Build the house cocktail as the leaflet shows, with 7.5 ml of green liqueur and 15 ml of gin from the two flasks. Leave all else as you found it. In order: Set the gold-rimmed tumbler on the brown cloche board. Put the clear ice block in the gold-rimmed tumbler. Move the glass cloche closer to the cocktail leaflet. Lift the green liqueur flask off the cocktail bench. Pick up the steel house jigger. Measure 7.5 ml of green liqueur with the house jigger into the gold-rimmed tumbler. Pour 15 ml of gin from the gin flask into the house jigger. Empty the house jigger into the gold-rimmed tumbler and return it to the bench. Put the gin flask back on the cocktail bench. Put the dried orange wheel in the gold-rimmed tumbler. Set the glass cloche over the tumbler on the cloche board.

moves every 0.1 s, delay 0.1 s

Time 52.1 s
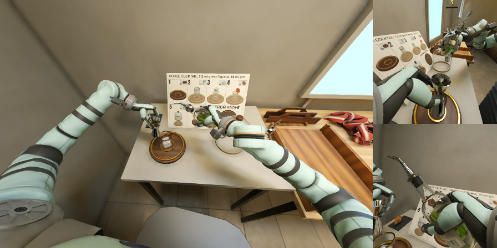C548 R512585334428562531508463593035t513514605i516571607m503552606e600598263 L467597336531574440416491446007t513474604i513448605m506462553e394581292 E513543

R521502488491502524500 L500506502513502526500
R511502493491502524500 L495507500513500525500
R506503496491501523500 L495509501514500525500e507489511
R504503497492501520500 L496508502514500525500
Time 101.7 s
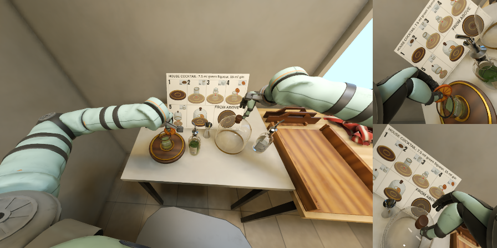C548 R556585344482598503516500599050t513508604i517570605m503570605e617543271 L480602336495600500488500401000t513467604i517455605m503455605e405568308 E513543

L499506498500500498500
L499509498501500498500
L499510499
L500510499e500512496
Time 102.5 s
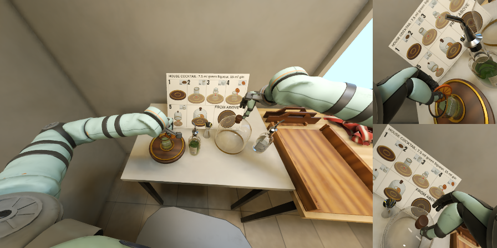C548 R556585344482598503516500599050t513508604i517570605m503570605e617543271 L480610336498600501488501401000t513467604i517455605m503455605e403575304 E513543

L500501499
hold
hold
hold
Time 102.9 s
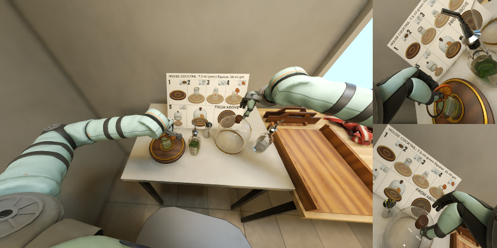C548 R556585344482598503516500599050t513508604i517570605m503570605e617543271 L480612336498600501488501401000t513467604i517455605m503455605e404576304 E513543

R500502499 Lt500495499i500504499m500502500
R499506499500500499500t500502500i500498500m500498500 Lt500499500i500500501m500500501
R499511499t500505500i500496500m500499500 Lt500501500i500499500m500499500
R498515499t500502500i500498500m500498500 Lt500501499i500498499m500498499
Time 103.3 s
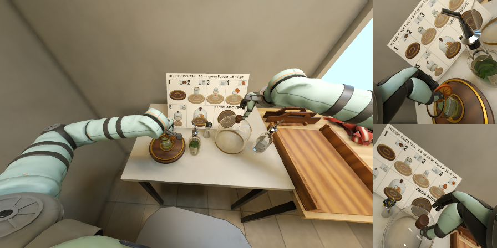C548 R556587344482598503516500599050t513508604i517570605m503570605e617544271 L480612336498600501488501401001t513468604i517454606m503454605e404576304 E513543

R498516499t500503500i500498500 Lt500502499i500498499m500497499
R498513499t500507499i500495500m500497500 Lt500503500i500497500m500497500
R498509499t501500500i501500500m500499500 Lt500509500i500491500m500491500
R499504499t500506500i500496500m500498500
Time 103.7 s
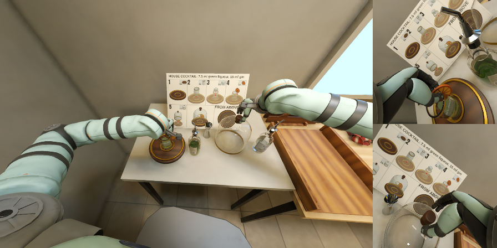C548 R555594344483598503516500599042t513512604i517566605m504568605e617548271 L480612336498600501488501401006t513470604i517452605m503452605e404576304 E513543

Rt500499500i500501500m500498500 Lt500506500m500494500
R500499499
Rt500501500i500498500m500498500 Lt500501501
Rt500504500i500496500m500495500
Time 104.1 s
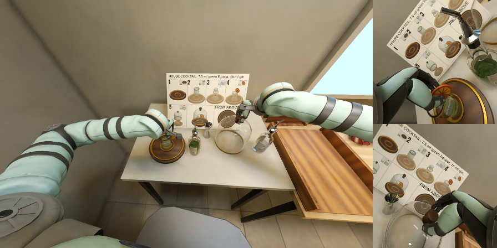C548 R555595344483598503516500599039t513514604i518565605m504566605e617549272 L480612336498600501488501401021t512477604i517444605m503444605e404576304 E513543

hold
Rt500504500i500496500m500495500
Rt500504500i500496500m500495500
Ri500496500m500496500
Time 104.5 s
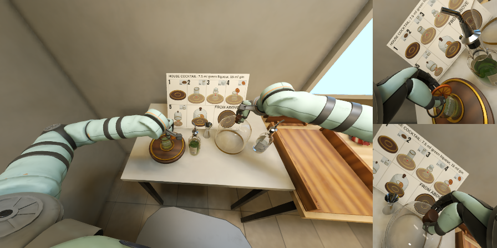C548 R555595344483598503516500599031t513518604i518561605m504561605e617549272 L480612336498600501488501401022t512478605i517444605m503444605e404576304 E513543

Rt500504500i500496500m500495500
Rt500499500i500496500m500495500
Ri500498500
Rt500503500m500500499
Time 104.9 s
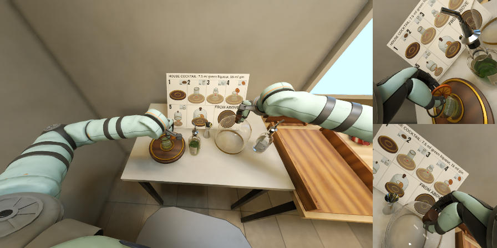C548 R555595345483598503516500599024t513520605i518557605m504556605e617549272 L480612336498600501488501401021t512478605i517444605m503444605e404576304 E513543

Rt501511498i500495499m500499499
Rt501518496i500491498m500497499
Rm500496499
Rt501516496i499490497m500494499
